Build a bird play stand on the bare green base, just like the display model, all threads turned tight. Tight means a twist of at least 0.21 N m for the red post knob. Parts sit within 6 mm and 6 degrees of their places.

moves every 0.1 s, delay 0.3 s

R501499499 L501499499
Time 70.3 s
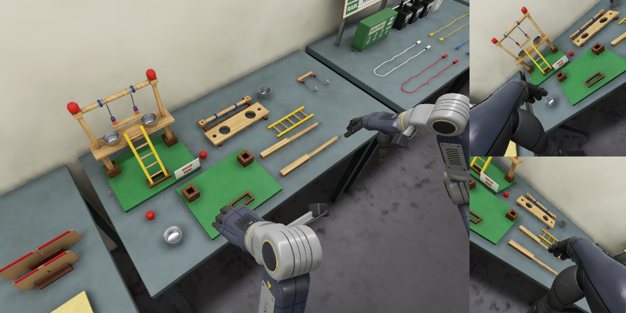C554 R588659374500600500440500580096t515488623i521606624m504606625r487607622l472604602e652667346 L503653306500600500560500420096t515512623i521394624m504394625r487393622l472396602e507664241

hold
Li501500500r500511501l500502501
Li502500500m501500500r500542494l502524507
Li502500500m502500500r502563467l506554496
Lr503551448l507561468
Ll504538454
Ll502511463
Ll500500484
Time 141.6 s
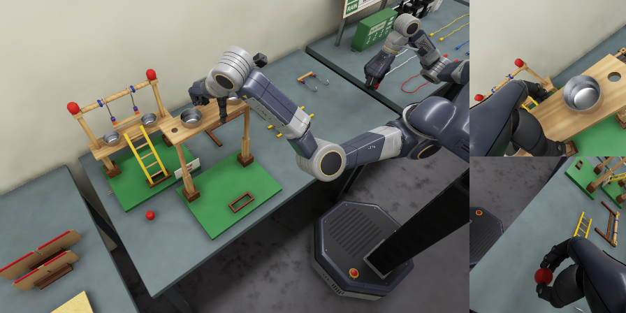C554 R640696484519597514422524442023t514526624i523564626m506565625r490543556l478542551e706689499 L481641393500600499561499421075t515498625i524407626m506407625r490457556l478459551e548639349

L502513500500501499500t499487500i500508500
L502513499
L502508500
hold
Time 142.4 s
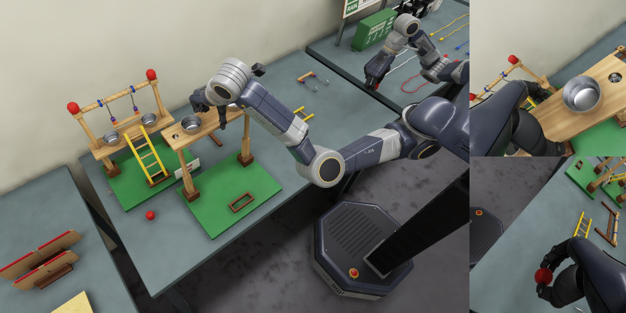C554 R640696484520597514422524442023t514526624i523564626m506565625r490543556l478542551e706689499 L481647393501600500560499420075t514498624i524408625m506407625r490457556l478459551e549644347

hold
L502499500500499501500
L502501500499498502500
L502503500
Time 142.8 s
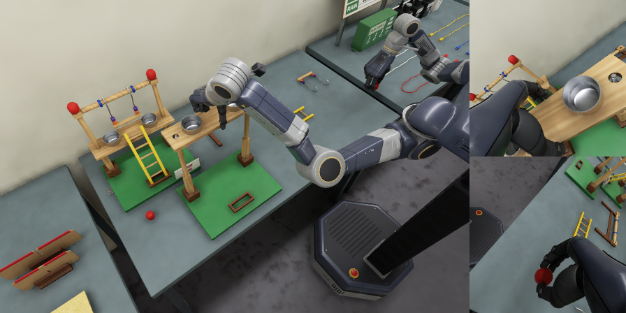C554 R640696484520597514422524442023t514526624i523564626m506565625r490543556l478542551e706689499 L481647393501600500560499420075t514498624i524408625m506407625r490457556l478459551e549644347

L502504500
L502503499t501486500
L502502499
L502502500
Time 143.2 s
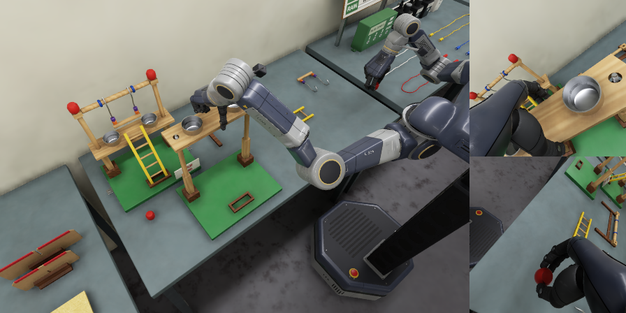C554 R640696484519597514422524442023t514526624i523564626m506565625r490543556l478542551e706689499 L481649393500600499561499421075t514498624i524408625m506408625r490457556l478459551e549645347

L502501500
L502501500
L502501500
L502502500
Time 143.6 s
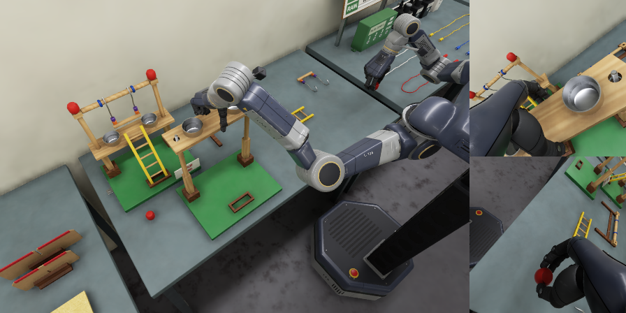C554 R640696484520597514422524442023t514526624i523564626m506565625r490543556l478542551e706689499 L481650393500600499561499421075t514498624i524408625m506407625r490457556l478459551e549647346

L502503499
L502502499
L502500500
hold
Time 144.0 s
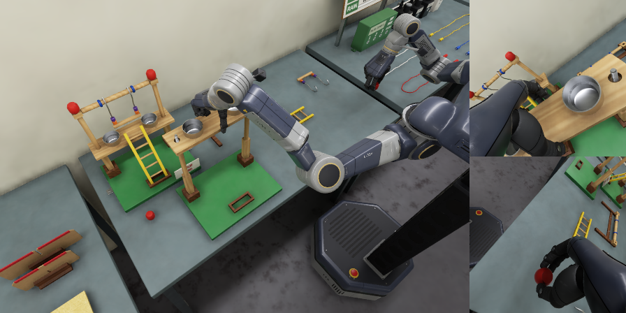C554 R640696484519597514422524442023t514526624i523564626m506565625r490543556l478542551e706689499 L481652393500600499561499421075t514498624i524408625m506407625r490457556l478459551e549648346

Lt502486501i499507501
hold
L502503500
L502512500
L502522499
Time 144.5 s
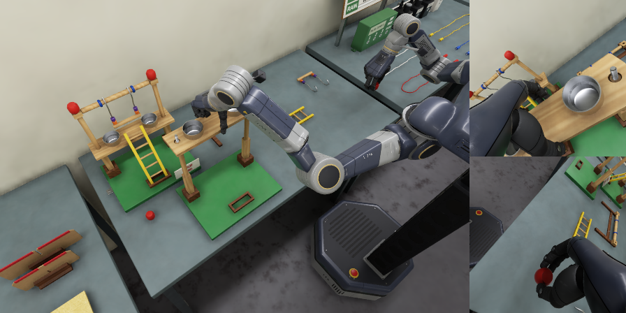C554 R640696484519597514422524442023t514526624i523564626m506565625r490543556l478542551e706689499 L481653393500600499562499421075t514498624i524408625m506407625r490457556l478459551e549649346

L502529499
L501533499
L502534500e506522494
L502534500
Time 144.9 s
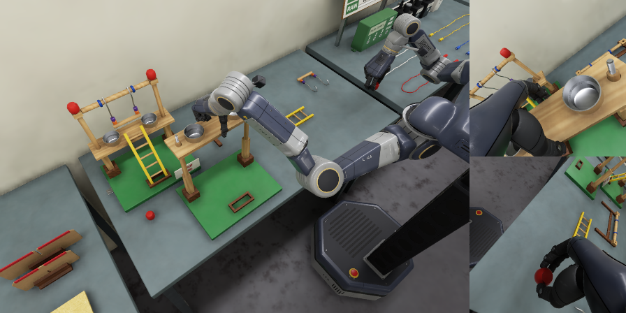C554 R640696484519597514422524442023t514526624i523564626m506565625r490543556l478542551e706689499 L481658393500600499561499421075t515498625i524408626m506407625r490457556l478459551e550653345

L502534500
L502534499t500486500
L502533500
L502530500
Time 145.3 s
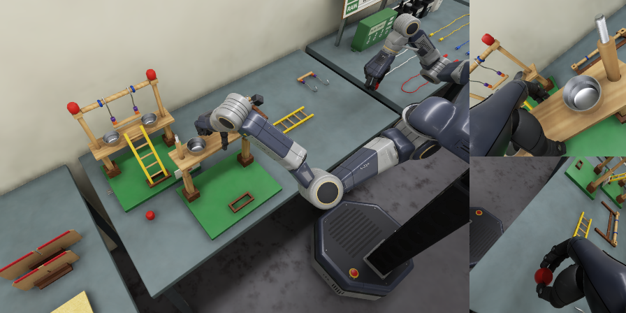C554 R640696484520597514422524442023t514526624i523564626m506565625r490543556l478542551e706689499 L481674393500600499562499421075t515498625i524408626m506407625r490457556l478459551e553664342

L502523500
L502514499t500493500i500504500m500503500
L502505499t500499500i500501500m500501500
Lt500501500i500499500m500499500
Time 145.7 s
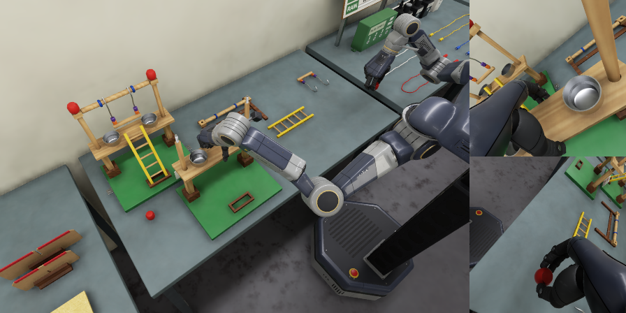C554 R640696484520597514422524442023t514526624i523564626m506565625r490543556l478542551e706689499 L481689393500600499561499421075t515498625i524407626m506407625r490457556l478459551e556674342

Lt500502500i500497500m500497500
Lt500503500i500496500m500496500
Lt500507500i500493500m500493500r500501502l500501501
Li500495500r500502504
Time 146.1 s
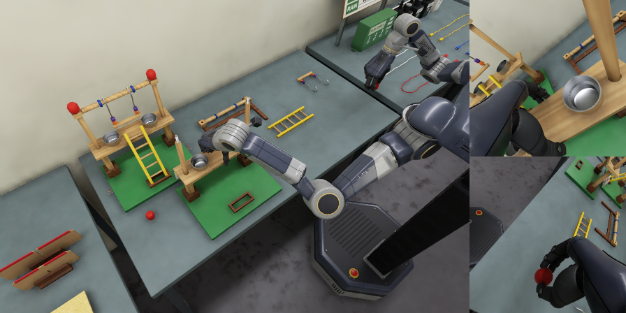C554 R640696484519597514422524442023t514526624i523564626m506565625r490543556l478542551e706689499 L481693393500600499561500421078t515500624i524406625m506406625r490457556l478459551e557676342

Li500497500r500501503l501502505
Lr500501506l501501504
Lt500501500
Lr500501504l500500502
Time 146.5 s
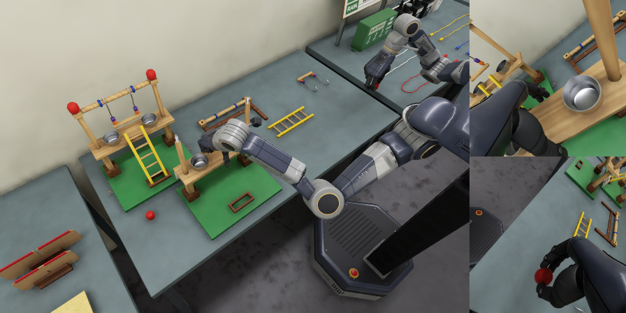C554 R640696484519597514422524442023t514526624i523564626m506565625r490543556l478542551e706689499 L481693393500600499562499421091t515506624i524399625m506400626r490458558l478459552e557676342

hold
Lr500500502l500500502
Lr500500502
Ll500500502
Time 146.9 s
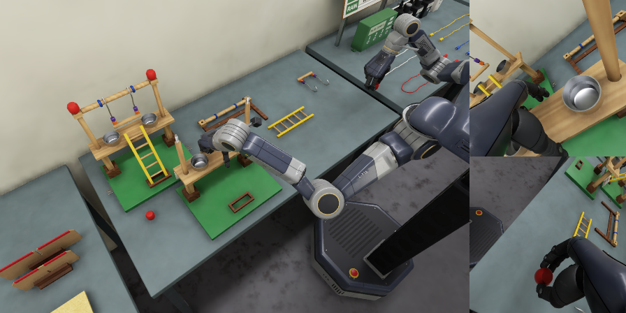C554 R640696484519597514422524442023t514526624i523564626m506565625r490543556l478542551e706689499 L481693393500600499562499421094t515508624i524399625m506399626r490460564l478461557e557676342

L501494500
L502482500e496488498
L506473500t500497500i500502500l501500501
Rt500511498m500492497 L512471499500499500500t500495501i500503501m500502500r500500499l501500500
L525476498t500498500i500502500r499500500
L542484497501498500500t500498500
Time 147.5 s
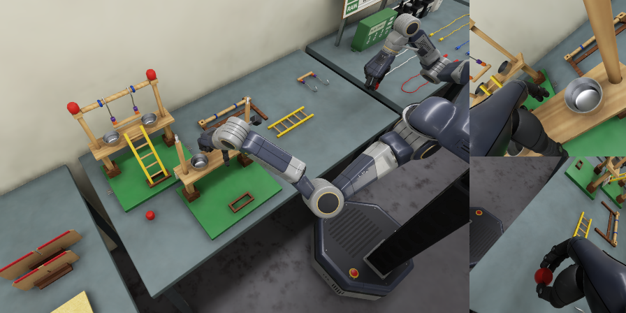C554 R640696484520597514422524442023t514526624i523564626m506565625r490543556l478542551e706689499 L481690393500600499562499421094t515508624i524399625m506399626r490460566l478461559e556674342

L555493496502498500500t500494501i500503500m500503500r500500499l500500499
L560500496502498500500t501500500i500499500m500501500r500500501l500500501e526525480
L561505502501498500500t500496501i500502501m500503500r500500499l500500499e525524485
L559509512501498499500t500502500i500499500m500501500r500500501l500500501e521524494
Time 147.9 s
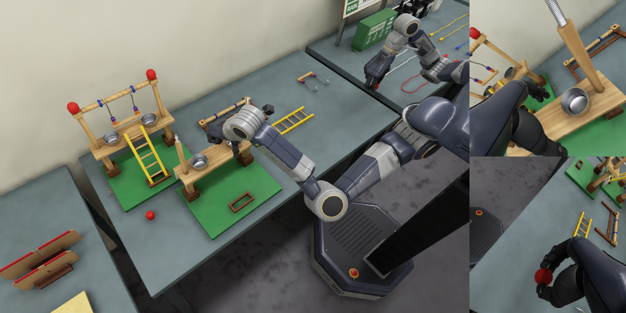C554 R640696484520597514422524442023t514526624i523564625m506564625r490543556l478542551e706689499 L492680393499600499563500422088t515504625i524402626m506401626r490460566l479461559e559674337

L552513525501498499500t500496500i500503500m500503500r500500499l500500499e513522504
L540516539t500491501i500505500m500505500r500500497l501500497e503517513
L529517550500499500500t500489501m500505500l501500497e493511521
L518517555t500506499i500497499m500497500r500500502l500500501e486506526
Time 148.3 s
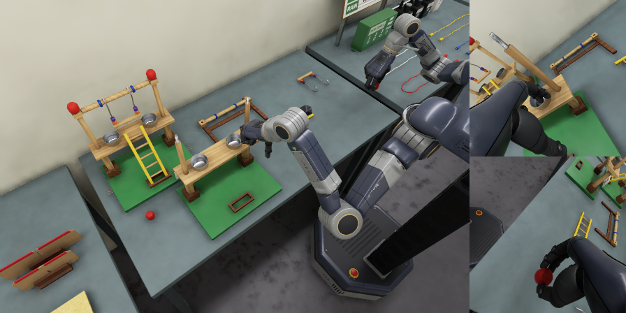C554 R640696484519597514422524442023t514526624i523564625m506564625r490543556l478542551e706689499 L520682395498600502566502425083t515501626i524403626m506403625r490460566l478461559e571687332

L513517556r500500502l500500502e483503530
Rt502512497 L512517556i500496499r500500502e482501533
L514517556r500500501l500500501e484501534
L519518554500501500500e487501535
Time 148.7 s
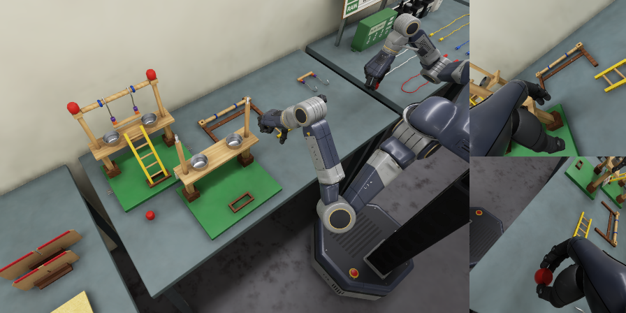C554 R640696484519597514422524442023t514526624i523564625m506564625r490543556l478542551e706689499 L530689414498600502567503426072t515494626i524407626m506407626r490460563l479461557e568690339

L524518552500502500500e490502536
L530518549500503500500e493503536
L534519545500504500500e497504535
L537520542500504500500e500505534
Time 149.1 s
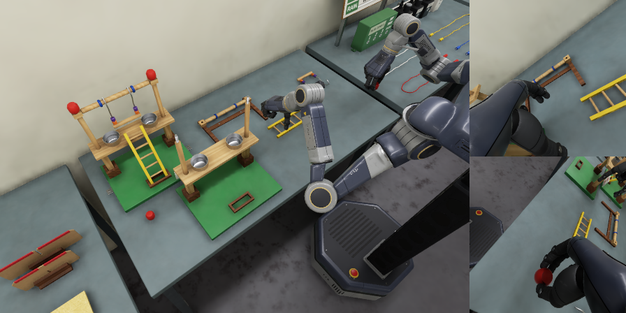C554 R640696484519597514422524442023t515526624i523564625m506564625r490543556l478542551e706689499 L537698442499600501566501425086t515504625i524403625m506403625r490460566l478461559e560690358

L535523536500504500500e503506530
L528525527500503500500
L517525516500502500500
L508523507
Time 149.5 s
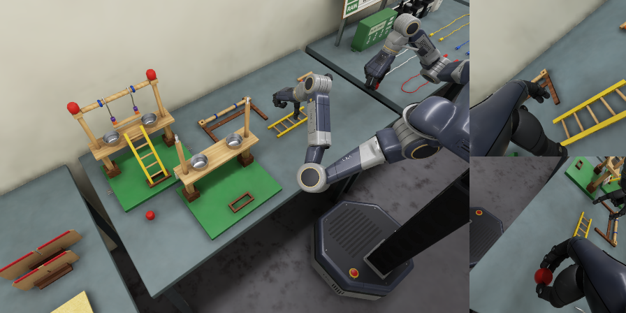C554 R640696484519597514422524442023t515526624i523564625m506564625r490543556l478542551e706689499 L549706459499600500563501422086t515504625i524403625m506403625r490460566l478461559e559692370

L502518501
L500508498
hold
hold
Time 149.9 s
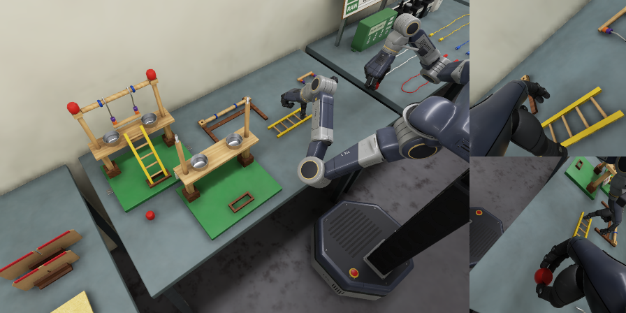C554 R640696484519597514422524442023t515526624i523564625m506564625r490543556l478542551e706689499 L558717468499600500560500420086t515504625i524403625m506403625r490460566l478461559e562696375

hold
hold
L500500499
L499500499
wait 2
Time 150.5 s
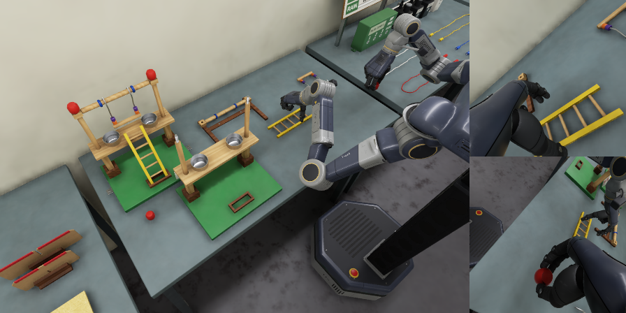C554 R640696484519597514422524442023t515526624i523564625m506564625r490543556l478542551e706689499 L558719468499600500560500420086t515504625i524403625m506403625r490460566l478461559e563697374

L501499499
hold
L501503499
L501510499
L500517499
L500522499e507507494
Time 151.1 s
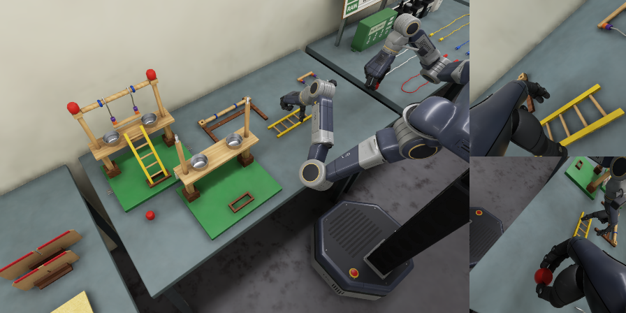C554 R640696484519597514422524442023t515526624i523564625m506564625r490543556l478542551e706689499 L557719468499600500560500420086t515504625i524403625m506403625r490460566l478461559e563697374

L501522498t500496500i500506500m500505500e506506494
L501518498
L501511499i500506500
L501504500t500497500i500506501m500505500
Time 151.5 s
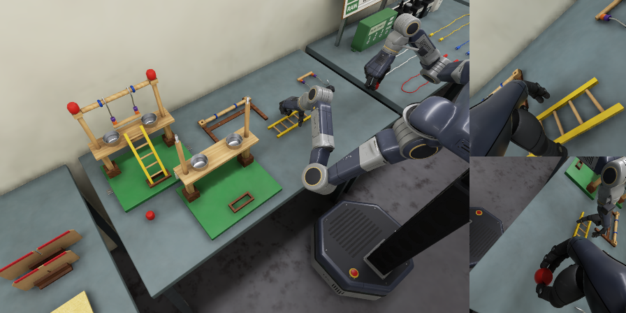C554 R640696484519597514422524442023t515526624i523564625m506564625r490543556l478542551e706689499 L557729468499600500560500420084t515503625i524404625m506403625r490460566l478461559e566701371

Lt500497500i500506501m500505500
Li500505500m500505500
Lt500497500m500505500
Lt499500500i500498500m500505500
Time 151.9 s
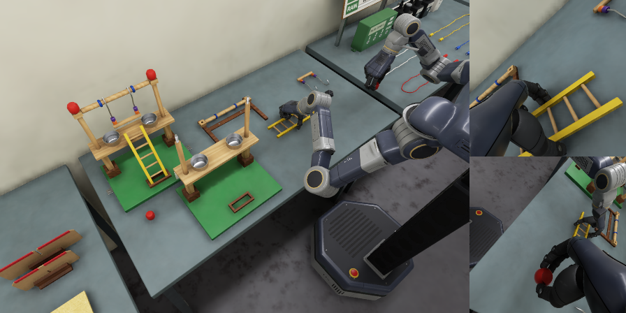C554 R640696484519597514422524442023t515526624i523564625m506564625r490543556l478542551e706689499 L557732468499600500560500420072t515498625i524412626m506410625r490460566l478461559e567702370

Lt500502500i500497500m500505500
Lt500499500i500501500m500501500
Lt500493500i500505499m500502499r500499499l501500499
Lt500486500i500507500m500503499r500500497l501500497
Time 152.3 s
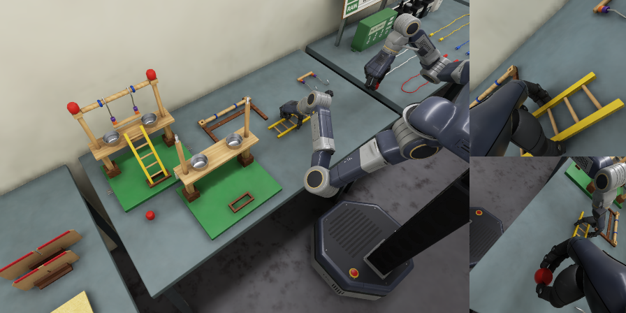C554 R640696484519597514422524442023t515526624i523564625m506564625r490543556l478542551e706689499 L557732468499600500560500420069t515498625i524413626m506414626r490460566l478461559e567702370

Lt500487500i500506500m500506499
L501494499t501487500i499507500m500507499r500500497
L501482499i499508500m500508499r500500497l501500498
L500469496501499500500l501499498
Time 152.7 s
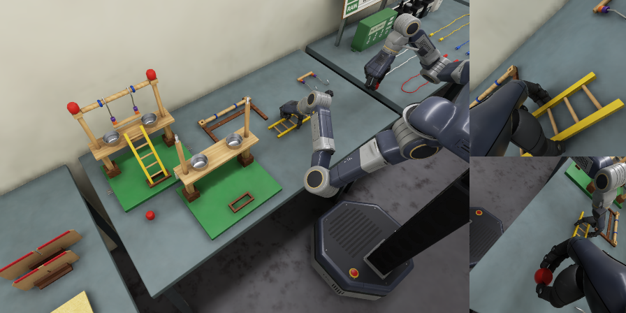C554 R640696484519597514422524442023t515526624i523564625m506564625r490543556l478542551e706689499 L557732468499600500560500420066t515496625i524415625m506415625r490460564l479461558e567702370

Rt500511498 L498457490502497500500r500500497l500499498
L495450481504495499500t500487500r500500497l500500498e488486496
L492450471506492499500e491489485
L489452462508490499500t500486500r500499497l500499498e497494478
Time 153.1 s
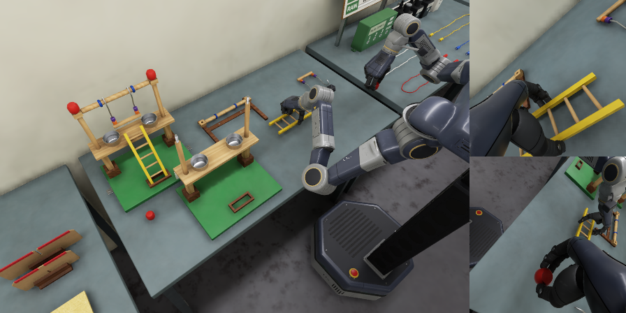C554 R640696484519597514422524442023t515526624i523564625m506564625r490543556l478542551e706689499 L557722466499600501561501421065t515496625i524416626m506416625r490460561l479460555e565700372

L488454457509488498500e501497475
L487456455510487498500e503498475
L486457455511487499500r500499499l500499499e504498476
L484458456512486499500e505498477
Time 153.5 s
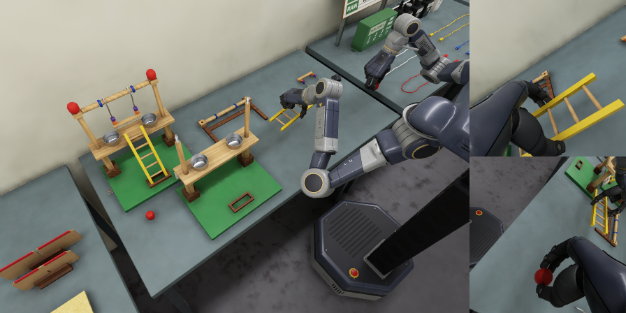C554 R640696484519597514422524442023t514525624i523564625m506564625r490543556l478542551e706689499 L553701454500599512571508430065t515496625i524416626m506416625r490460558l479459553e562696366

L481459456513485499500e506498478
L478460456515484500500r499498499e508500479
L475460457516483501500e509501481
L473461459517483502500e509501484
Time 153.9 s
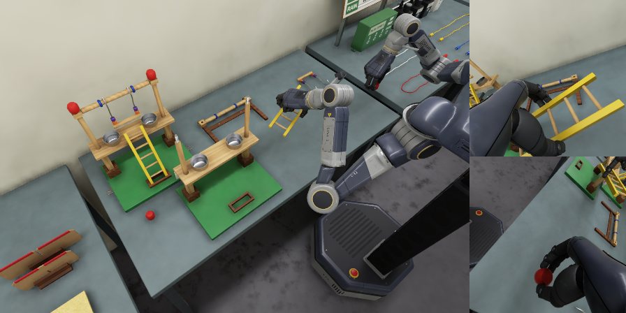C554 R640696484519597514422524442023t514525624i523564625m506564625r490543556l478542551e706689499 L546682435497596529584518448065t515496625i524416626m506416625r490459557l478458551e564696355

L471463461518482503500e510503488
L469466462520481503500e510505492
L467469462520480503500e510507495
L466478461520479502500e512511499
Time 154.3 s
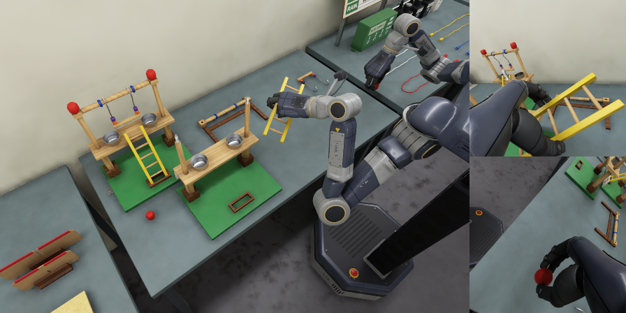C554 R640696484519597514422524442023t514525624i523564625m506564625r490543556l478542551e706689499 L534665418485586550593529477065t515496625i524416626m506416625r490457556l478458551e569696346

L465489461520479500500e517517504
L465505461519480498500e523523509
L467523463517481496500e530527513
Rt501512497m500493497 L471538467514483494500e534529516
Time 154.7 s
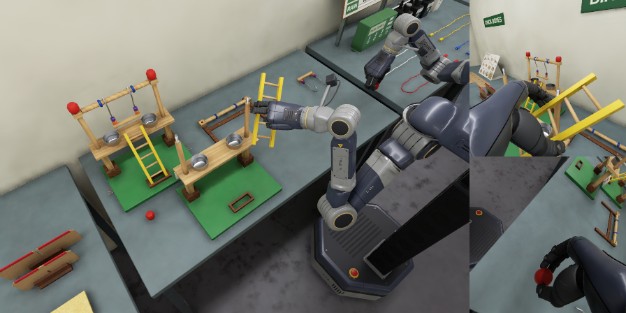C554 R640696484519597514422524442023t514525624i523564625m506564625r490543556l478542551e706689499 L516652399463565567592532520065t515496625i524416626m506416625r490457556l478458551e575701344

L477547472511487493500e534526518
L481553476508490492500e533522518
L482555479507491492500e530517518
L484554481506491493500e527513516
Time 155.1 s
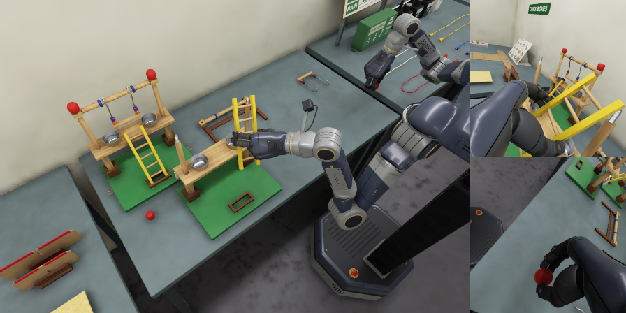C554 R640696484519597514422524442023t514526624i523564625m506564625r490543556l478542551e706689499 L504664386451554569587519546065t515496625i524416626m506416625r490457556l478458551e585710348

L487551483506493494500
L491544488504495496500
L497534495502497498500
L501521499
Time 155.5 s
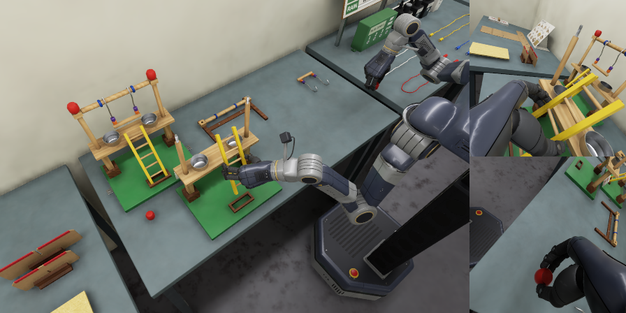C554 R640696484519597514422524442023t514526624i523564625m506564625r490543556l478542551e706689499 L496688377449552568581504558065t515496625i524416626m506416625r490457556l478458551e599718356

L502509499
L501501499
hold
hold
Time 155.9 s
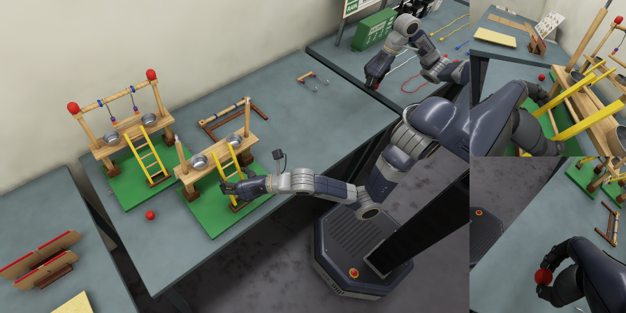C554 R640696484519597514422524442023t514526624i523564625m506564625r490543556l478542551e706689499 L494701375448552568579500561065t515496625i524416626m506416625r490457556l478458551e606720361

L501500500t502486500i500506500
L502502499501500501500
L502504499
L502505499
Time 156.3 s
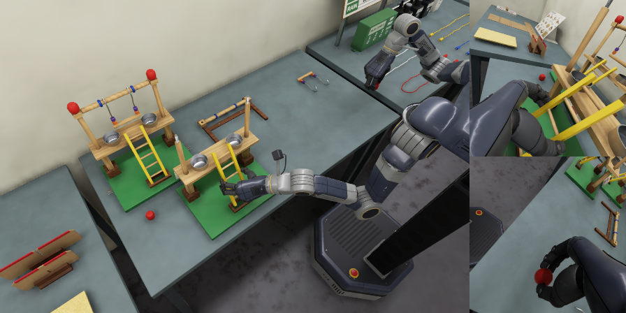C554 R640696484519597514422524442023t514526624i523564625m506564625r490543556l478542551e706689499 L494701375448552568579500561065t515496625i524416626m506416625r490457556l478458551e606720361

L501505499
L501504499
L501504499
L501505499
